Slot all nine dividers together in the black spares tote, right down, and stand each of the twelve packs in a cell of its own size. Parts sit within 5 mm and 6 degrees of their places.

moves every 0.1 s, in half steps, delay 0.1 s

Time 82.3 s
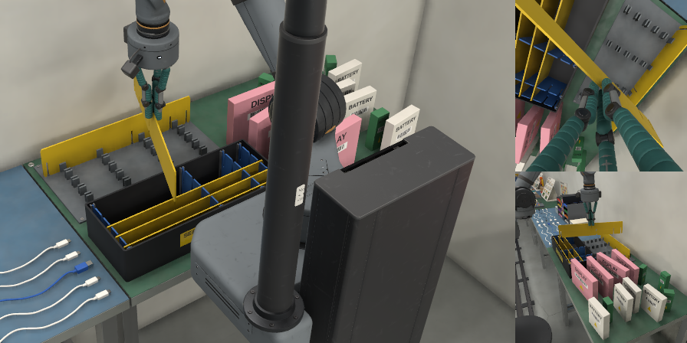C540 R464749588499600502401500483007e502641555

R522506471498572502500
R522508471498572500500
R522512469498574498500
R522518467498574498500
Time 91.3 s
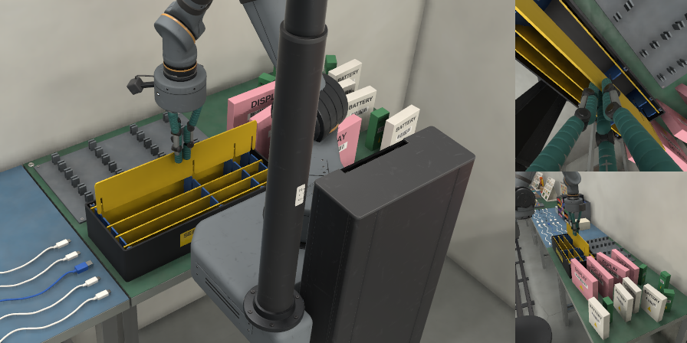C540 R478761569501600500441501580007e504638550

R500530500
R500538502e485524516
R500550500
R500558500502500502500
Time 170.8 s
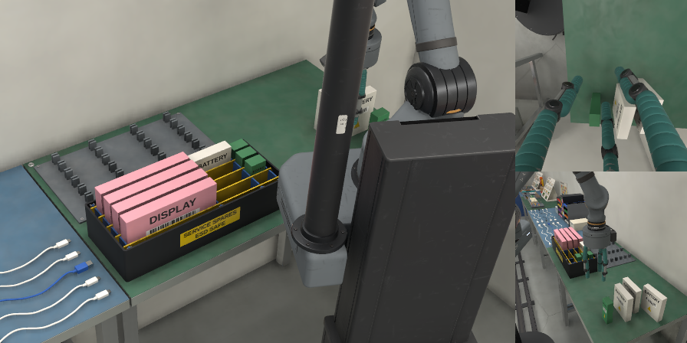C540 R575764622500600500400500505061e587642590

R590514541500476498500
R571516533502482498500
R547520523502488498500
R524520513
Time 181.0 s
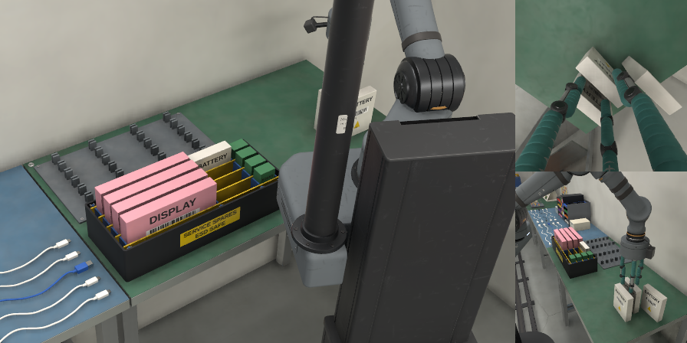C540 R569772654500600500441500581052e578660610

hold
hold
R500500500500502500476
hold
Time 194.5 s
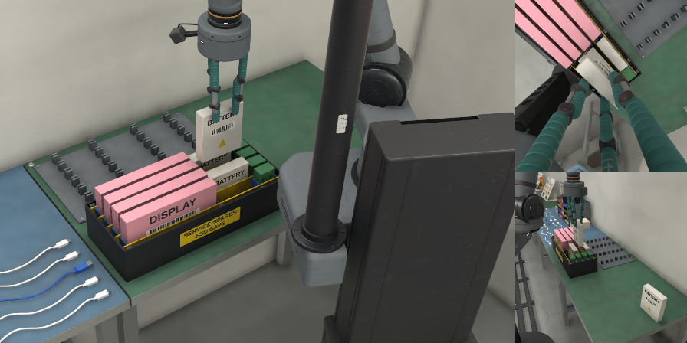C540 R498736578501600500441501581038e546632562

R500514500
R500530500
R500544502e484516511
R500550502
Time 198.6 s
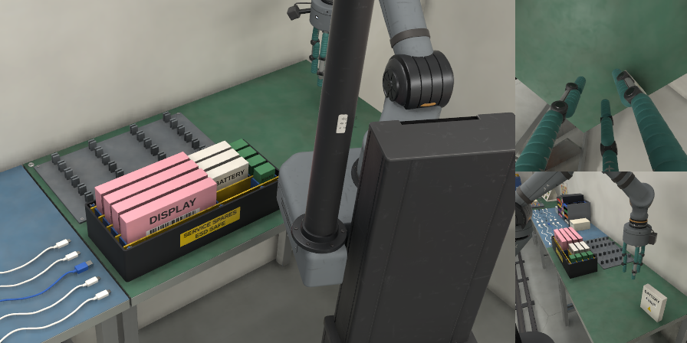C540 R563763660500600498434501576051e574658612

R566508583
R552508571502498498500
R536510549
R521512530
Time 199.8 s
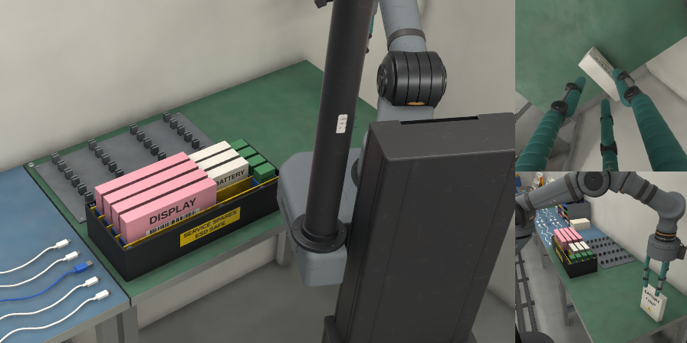C540 R576767676500600500433500575051e579672621

R500530500
R500522500
R500512500
hold
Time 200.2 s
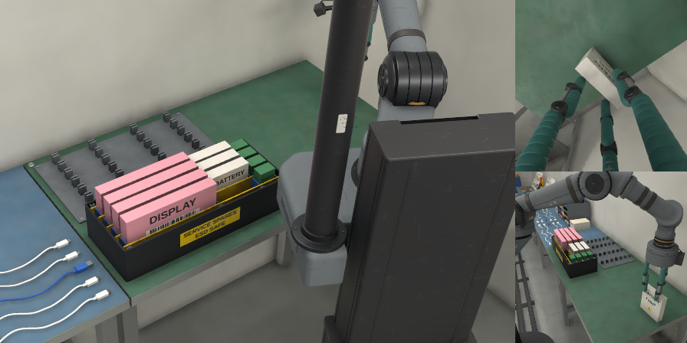C540 R576772676500600500433500575051e579675622

hold
R500500500500500500477
hold
hold
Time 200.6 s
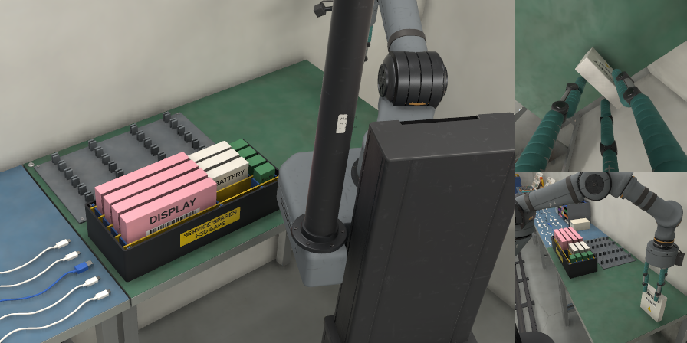C540 R576772676500600500433500575044e579675622

hold
hold
hold
hold
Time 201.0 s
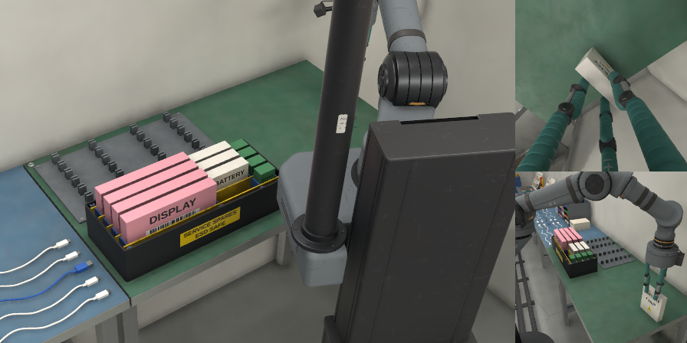C540 R577772676500600500433500575039e579675622

hold
R500474500
R498444498
R494412489
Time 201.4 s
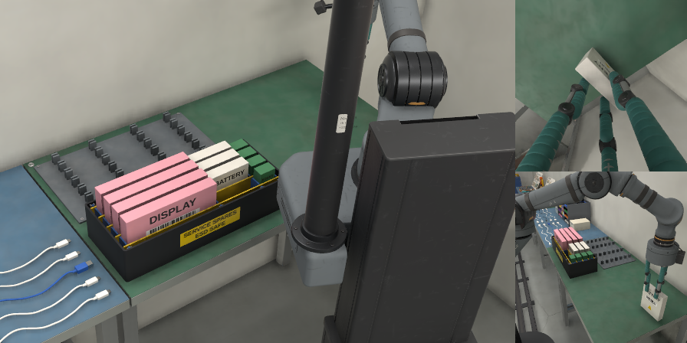C540 R576766676500600500433500575038e579671621

R486392477500502500500
R475388459
R464396441498502500500e490424441
R452418420
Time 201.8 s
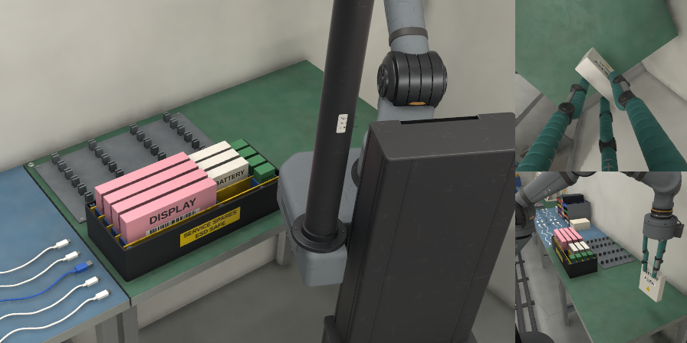C540 R571743669500600501434499575038e578655611

R444438404496502499500
R438460397496504499500
R434476392
R435490390498502500500
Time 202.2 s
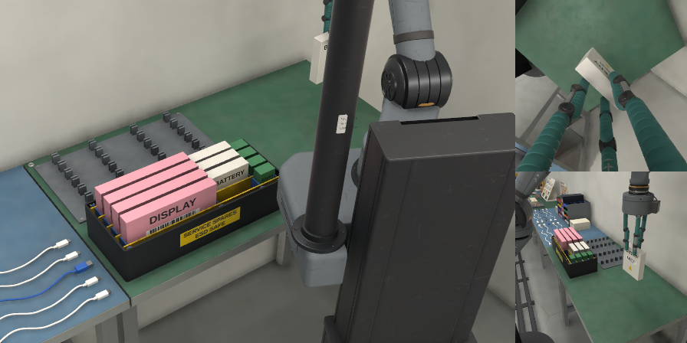C540 R559733648501600501436500577038e574640593

R433496388498502502500
R433498388496502501500
R433500388496504499500
R433502390
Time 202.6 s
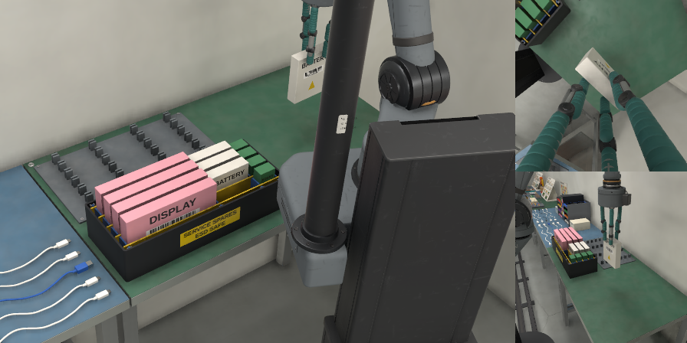C540 R544733624501600501437500578038e570633577

R431500390498502502500
R433500388498502502500
R435500388
R433500390496502499500
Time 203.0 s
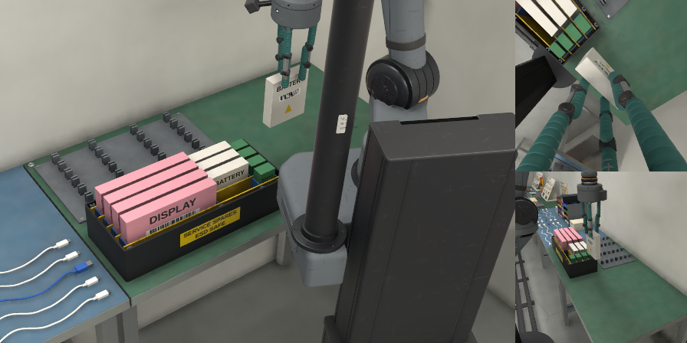C540 R530733600501600502438499579038e567629565

R432502392496504499500
R432504392
R436504393498502502500
R444504406
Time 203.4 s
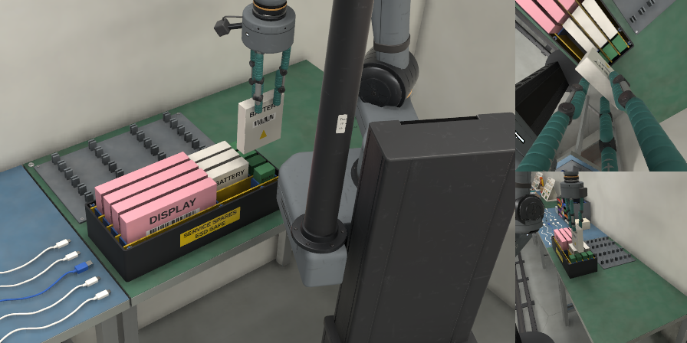C540 R516734577501600501440500580038e561628558

R453508422
R467510445
R480512468
R490506486
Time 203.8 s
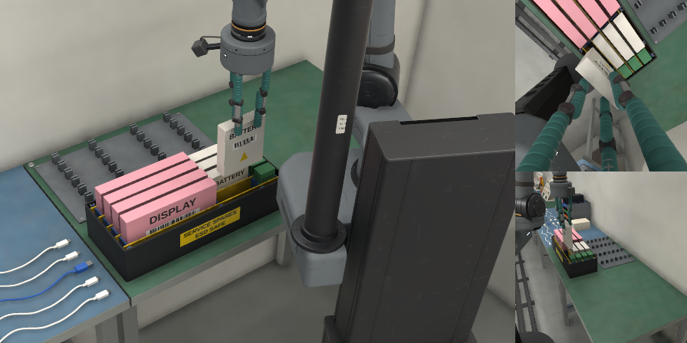C540 R508736565501600500440500580038e555628556

hold
hold
hold
R498506502
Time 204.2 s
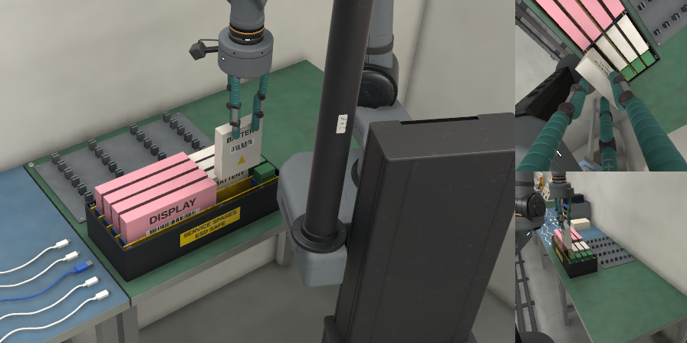C540 R508736564501600500440500580038e555628556

R498514502
R500530500
R500544500e475508512
R500550500
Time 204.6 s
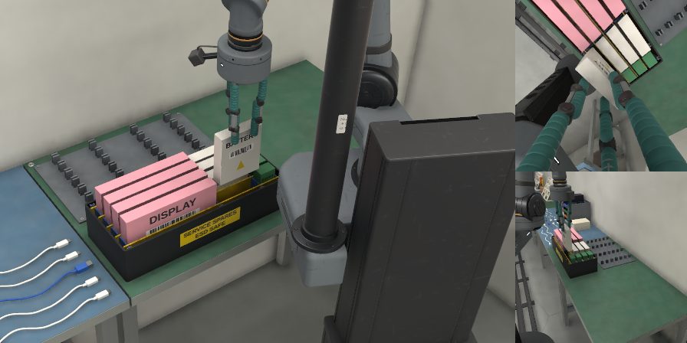C540 R508742565501600500440500580038e550629557

R500546500
R500536500500502502500
R500530498
R500538500
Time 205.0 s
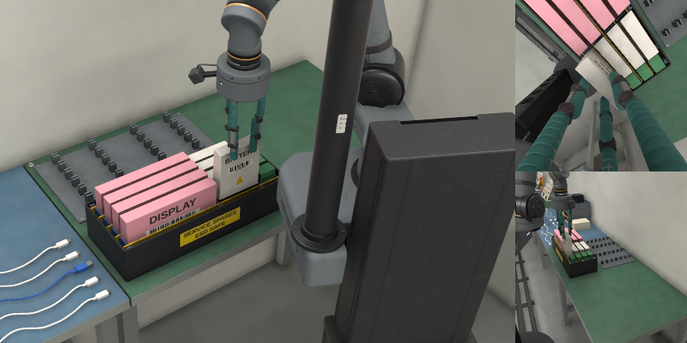C540 R508751564500600500441500581038e544631558

R502550500e464526510
R500556500e466532510
R500556500e466532508
R500544500
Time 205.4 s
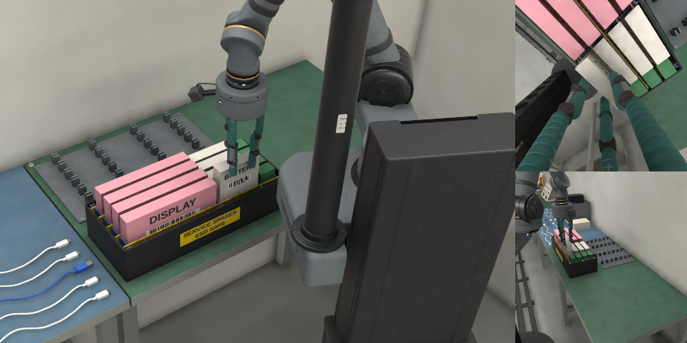C540 R508763565501600500441500581038e536637560

R500528500
R500512500
hold
hold
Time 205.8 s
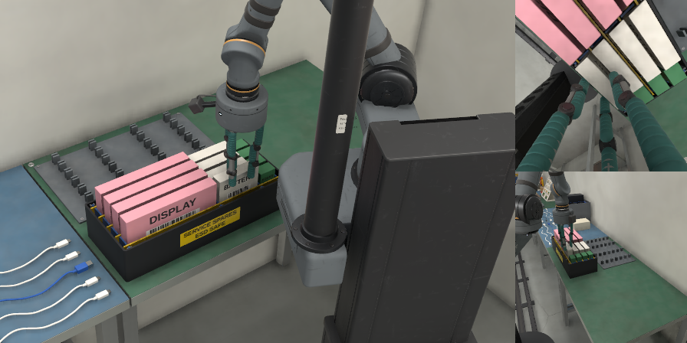C540 R508767565500600500441500581038e533640561

R500500500500500500510
hold
hold
hold
hold
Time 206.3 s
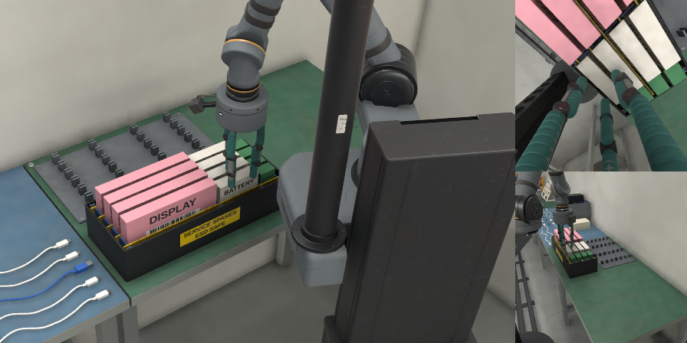C540 R508767565500600500441500581048e533640561

hold
hold
R500476498
R503448496500500500532
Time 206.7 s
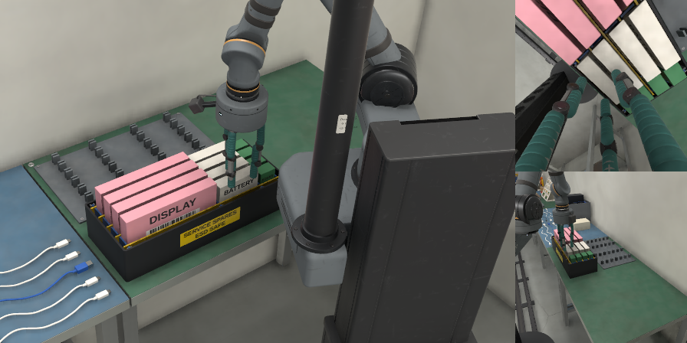C540 R508765564500600500441500581048e535639560

R510422490
R518408479
R524414470
R524430468
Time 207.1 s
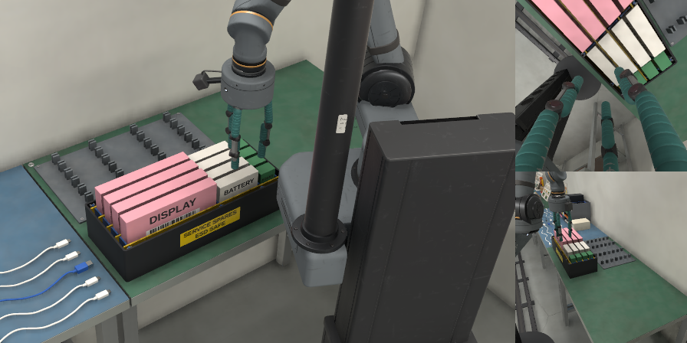C540 R511747560499600500441499581068e552630557

R519452475
R513470484
R506486491
hold
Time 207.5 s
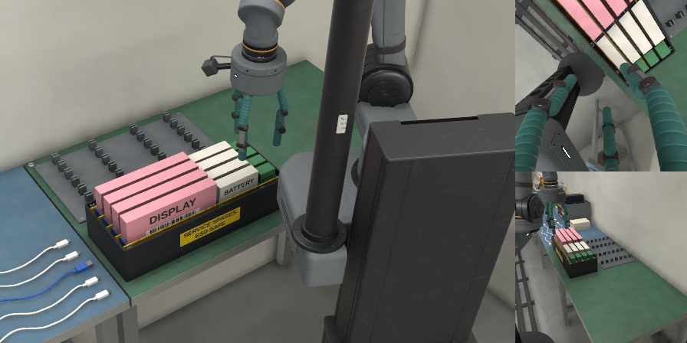C540 R514739556500600500441500581080e560628555

hold
R500500500
hold
hold
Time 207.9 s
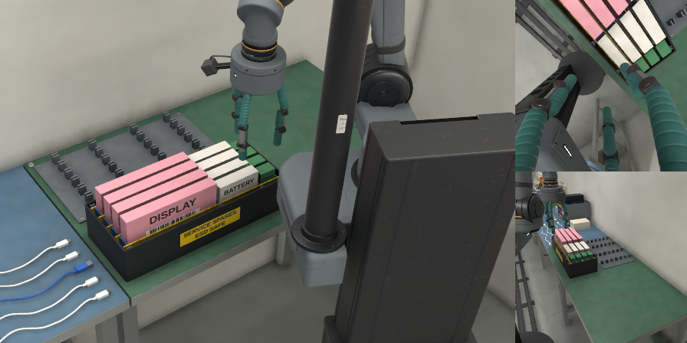C540 R514739556500600500441500581080e559628555

hold
hold
hold
hold
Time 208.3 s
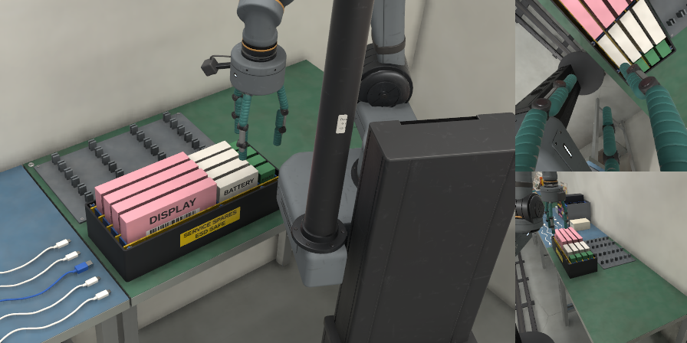C540 R514739556500600500441500581080e559628555

hold
hold
hold
hold
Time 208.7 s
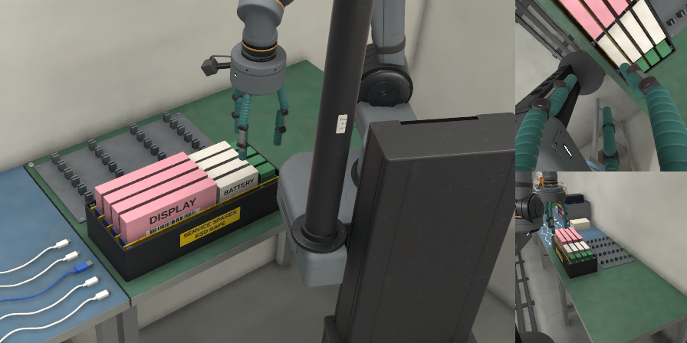C540 R514739556500600500441500581080e559628555

done
